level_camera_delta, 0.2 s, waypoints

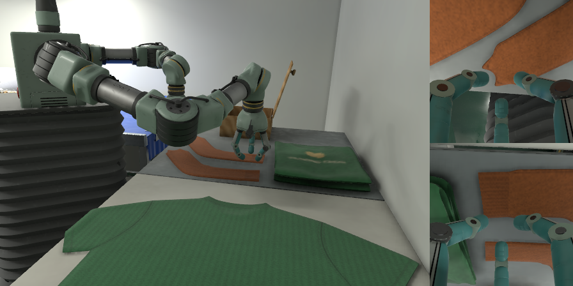R 118 339 960, 3 98 19, -77 -10 63, 36, tips 0 -27 147, 22 13 146, -22 13 146. L -131 341 1156, 0 100 0, 39 0 -92, 37, tips 0 26 147, 23 -13 146, -23 -13 146. Base. Camera 408, 1 30 95, 100 -2 0

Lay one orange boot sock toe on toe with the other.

R499500501500500500501t500499500i501500500m499500500 L500499502500500500499t500500500i500500500m500500500 B500500500
